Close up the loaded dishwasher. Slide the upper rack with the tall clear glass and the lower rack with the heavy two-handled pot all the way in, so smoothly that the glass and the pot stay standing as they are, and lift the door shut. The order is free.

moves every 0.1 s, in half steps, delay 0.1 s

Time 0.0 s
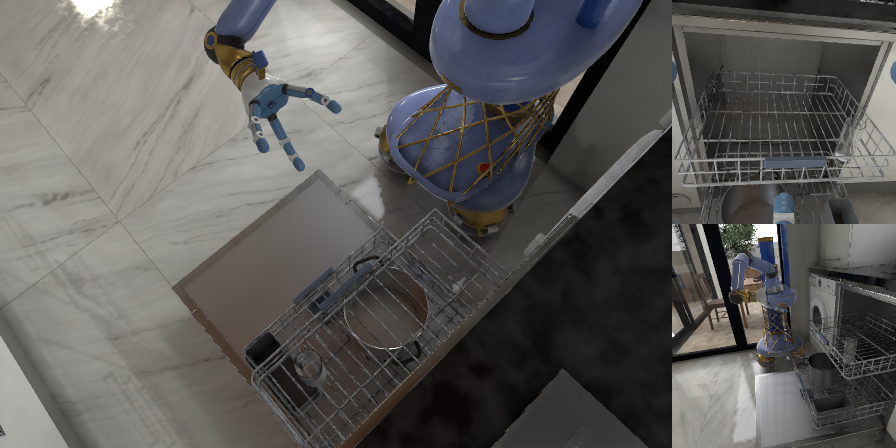C565 R476680370558507419424542450142t500418647i571541647m429541647e499632455

hold
R503496495504502500500t500506500i495497500m505497500
R506492487513504502500t500512500i490494500m510494500
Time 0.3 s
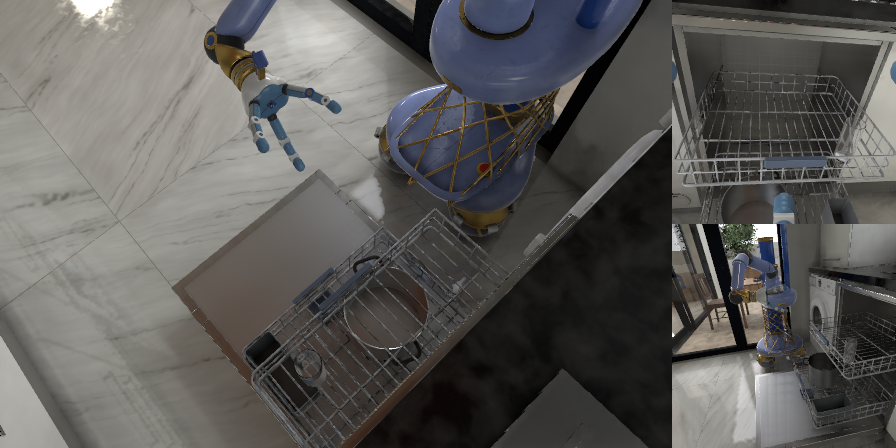C565 R476680370558507419424542450142t500418647i571541647m429541647e499632455

R511486477520506505500t500511500i490494500m510494500
R514482467528510507500t500509499i491495499m509495499
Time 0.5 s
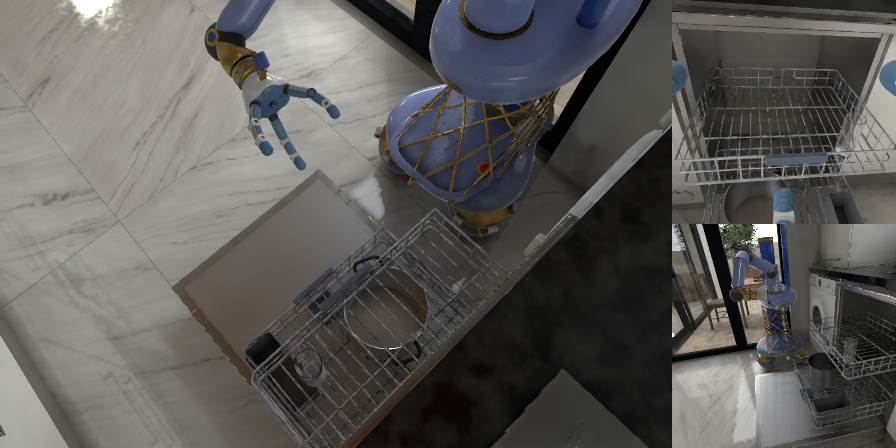C565 R476679368556513418423544454129t500427647i563536647m437536647e500629455

R516480461532512507500t500506500i491495500m509495500
R519478460532514507500t500505500i490495500m510495500
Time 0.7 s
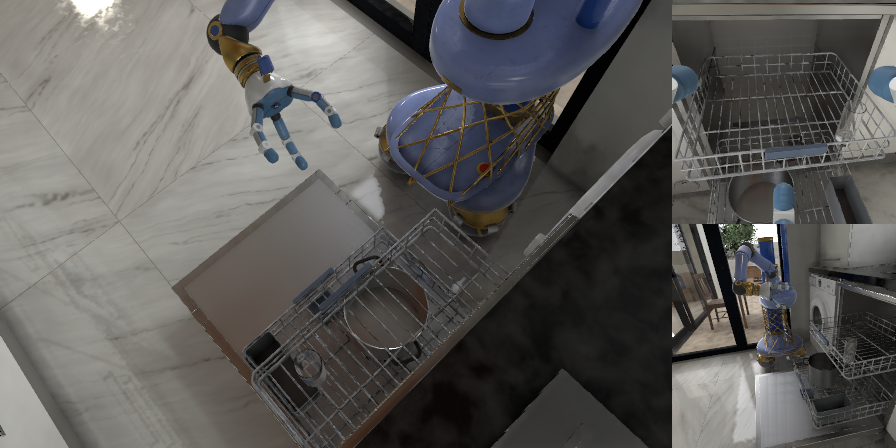C565 R478677364552523418420547462118t500432647i558533647m442533647e503622452

R516480461531516508500t500506500i490494500m510494500
R516478461532516511500t500507500i490494500m510494500
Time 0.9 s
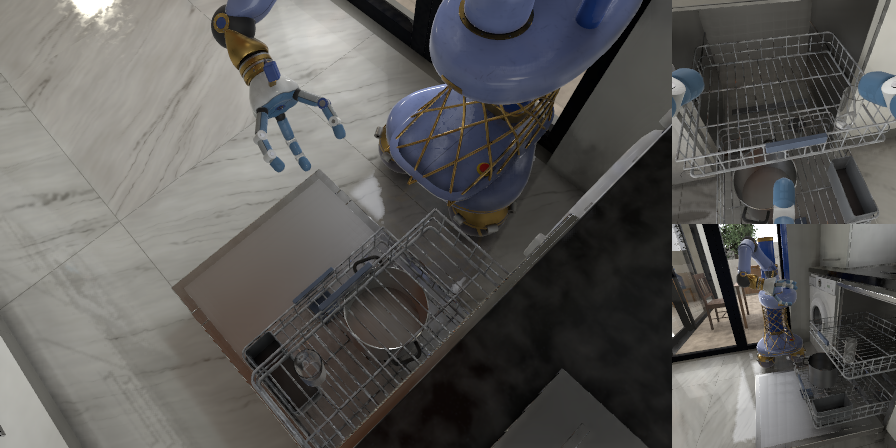C565 R480676360547534419417549472107t500436647i552530647m448530647e508615450

R520478459532516511500t500508500i490494500m510494500
R520478459530518512500t500508500i490494500m510494500
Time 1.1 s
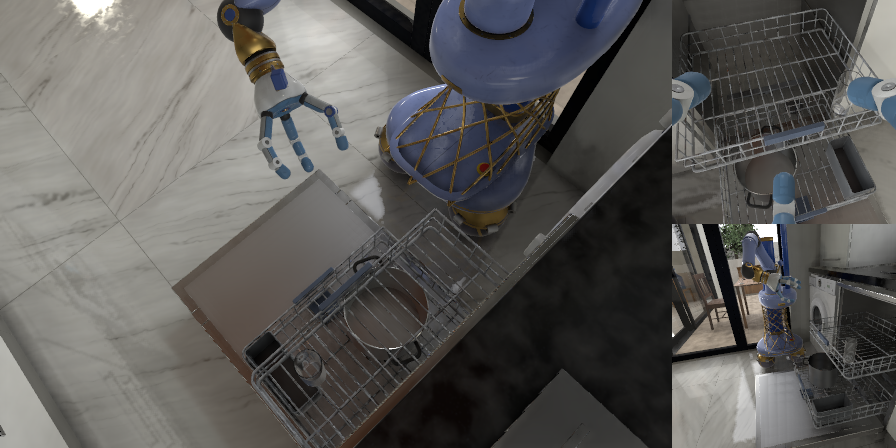C565 R481674356541546421414548483094t500440647i546526647m454526647e514608446

R518478458530520512500t500508500i490494500m510494500
R519476456528520511500t500508500i490494500m510494500
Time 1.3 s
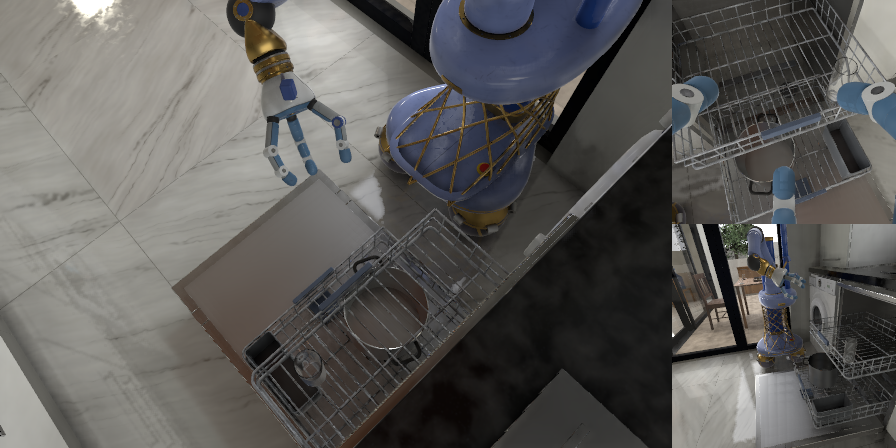C565 R483672351533556424411545494081t500445647i540523647m460523647e520603443

R520478454527522513500t500508500i489494500m511494500
R521478457525522512500t500511500i489494500m511494500
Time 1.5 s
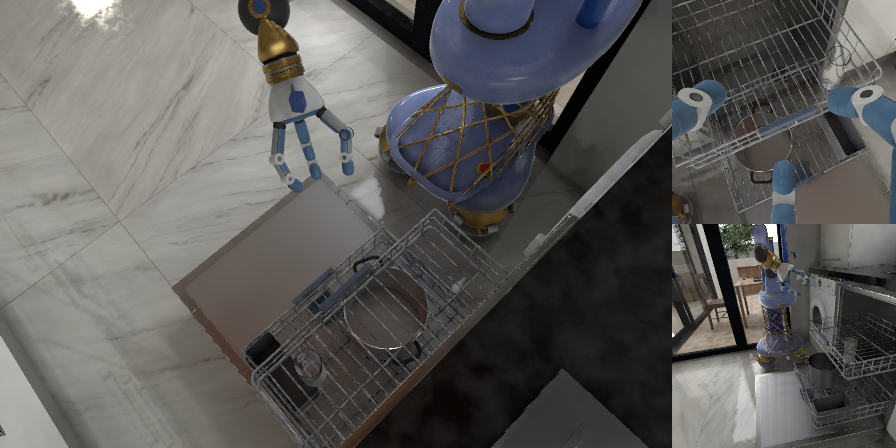C565 R485670346525565428409542506069t500451647i534519647m466519647e526599440

R518480462522518510500t500512500i489494500m511494500
R515486469515514510500t500512500i489494500m511494500
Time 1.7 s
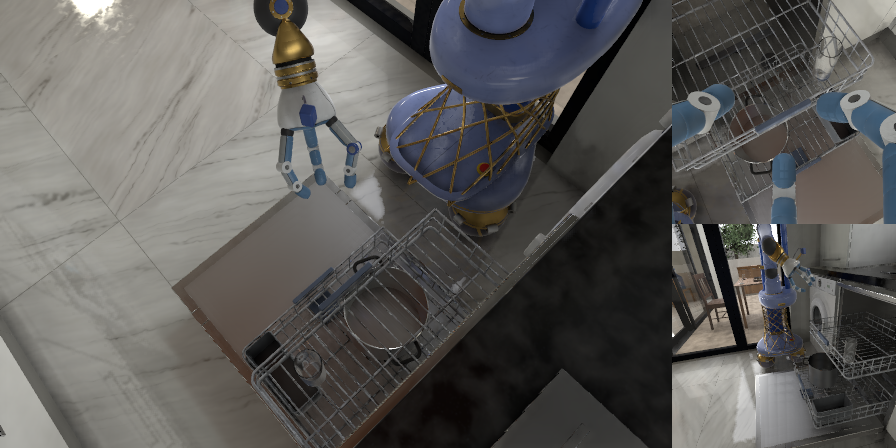C565 R487668342517572433409537517054t500457647i527516647m473516647e532596436

R510492480510510507500t500512500i489493500m511493500
R503494493t500513500i490494500m510494500
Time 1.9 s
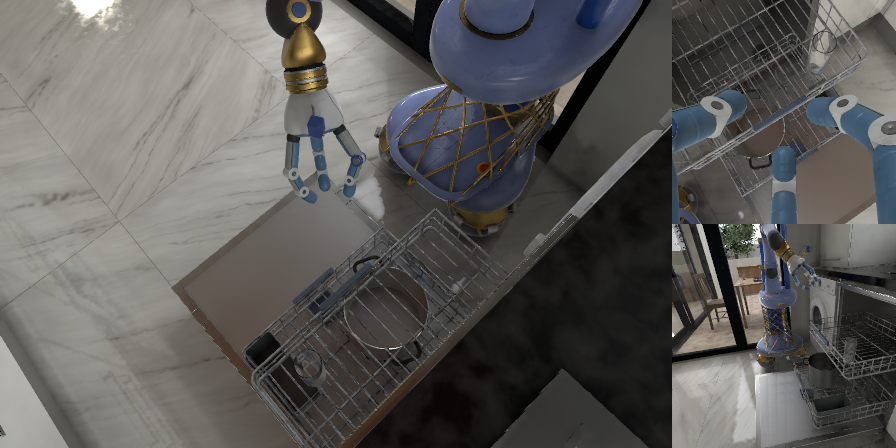C565 R488667339511576436408533523040t500465647i521512647m479512647e536595433

Rt500513500i494497500m505497500
Rt500513499i496498499m504498499
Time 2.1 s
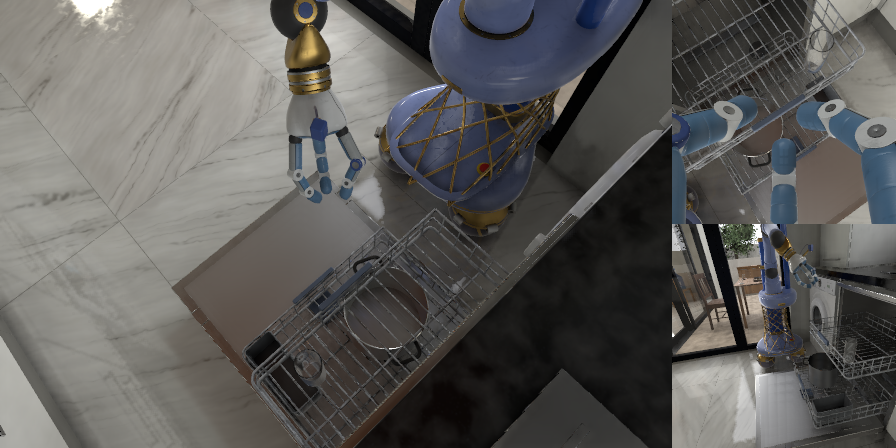C565 R489666339510577437408532524028t500471647i516509647m484509647e538594433

Rt500503499i494497498m506497498
Rt500501500i499499500m501499500
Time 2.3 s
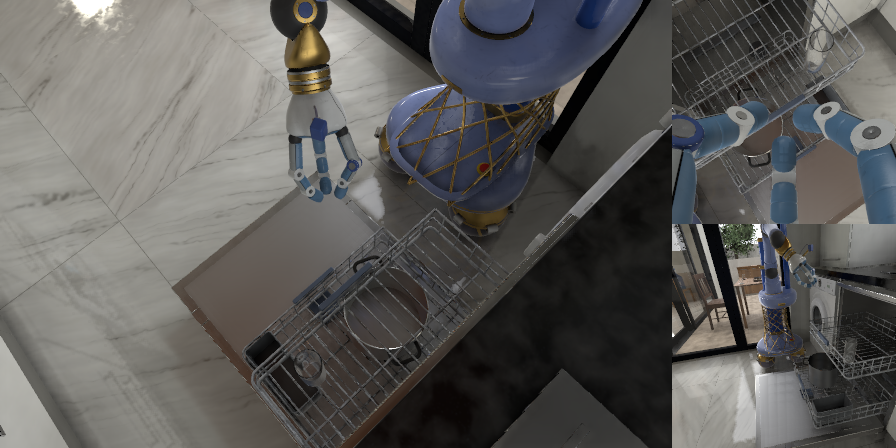C565 R489666339510577437408532524019t500479647i514508647m486508647e538594433

R500502500t500504500
R500508500t500509497i491495495m509495495e500508500
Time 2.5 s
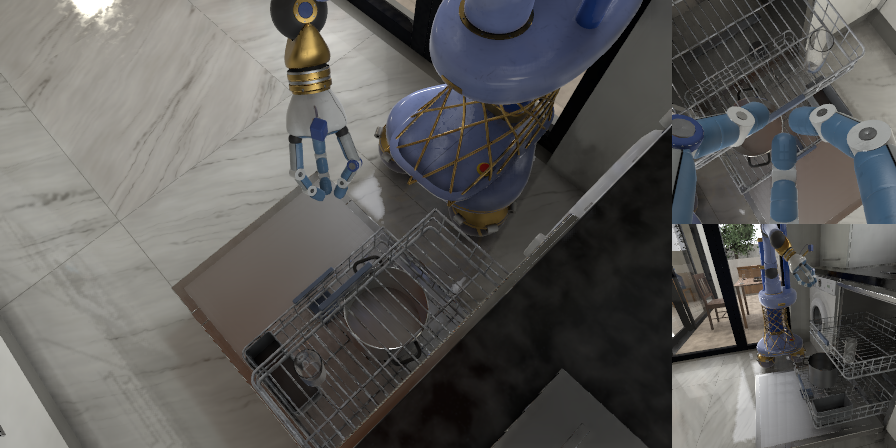C565 R489666339510577437408532524015t500480646i511507646m489507646e538594433

R500516500t500502500i501501500m499501500e500518500
R500524500t500501500i498499499m502499499e500526500
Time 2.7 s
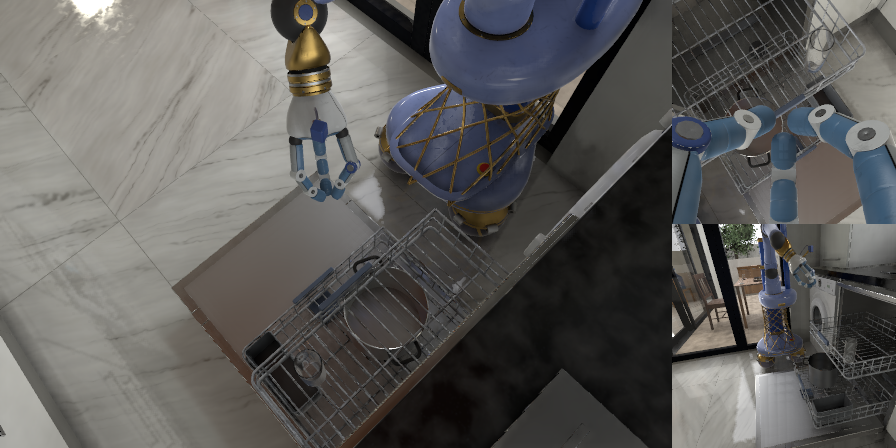C565 R489668339510577437408532524005t500486645i508505645m492505645e538595433

R500530500t500499502i505503502m495503502e500532500
R499538502e500538500
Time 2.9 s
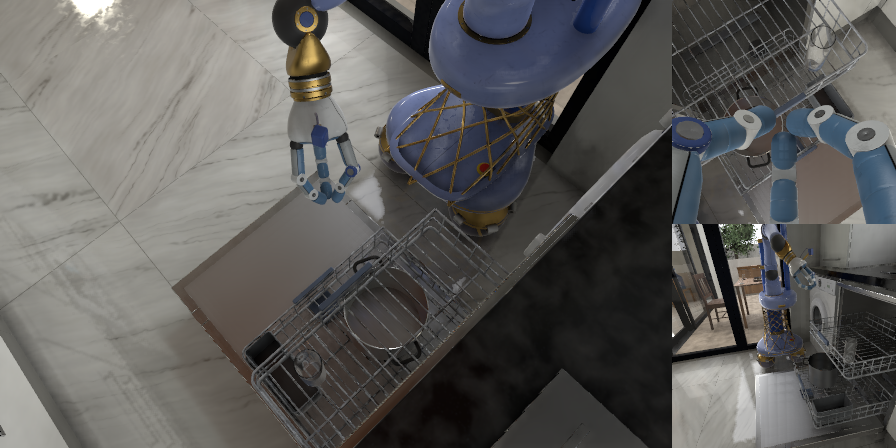C565 R489671339510577437408532524008t500485646i509505645m490506645e538598433

R499544502e500542500
R500550500e498544499
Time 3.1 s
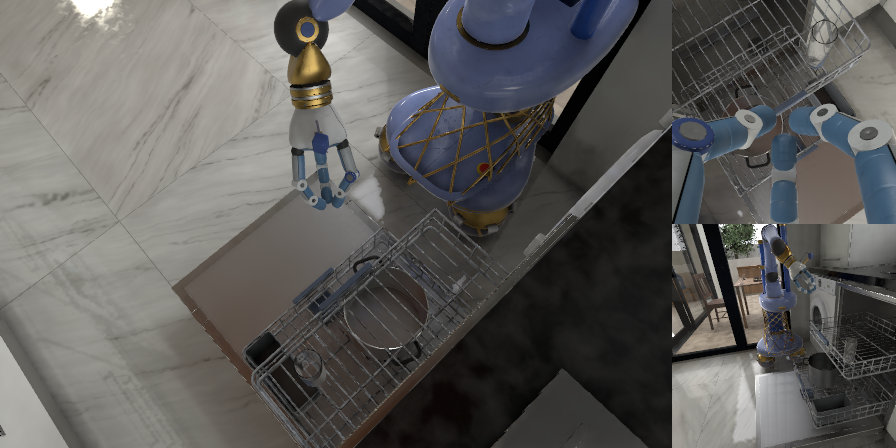C565 R488674339510577437408532524011t500485647i511506646m489507646e538602433

R500552500e498544499
R500544500e500542500
